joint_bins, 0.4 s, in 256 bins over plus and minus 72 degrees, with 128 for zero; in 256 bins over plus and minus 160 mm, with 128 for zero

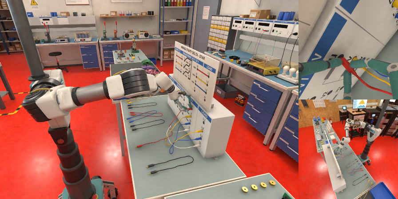R joints 109 20 -124 94 61 -52 -90, 784 -32 1031, 63 1 -78, -78 -1 -63, 15, tips 0 -20 200, 10 4 196, -11 4 196. Torso joints 394. Base. Camera 285 -882 1619, 24 85 -48, 96 -27 -1

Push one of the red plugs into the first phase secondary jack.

124 131 125 136 97 123 151 1 128 135 126 138 131 134 118 131 134 128 128 128 128
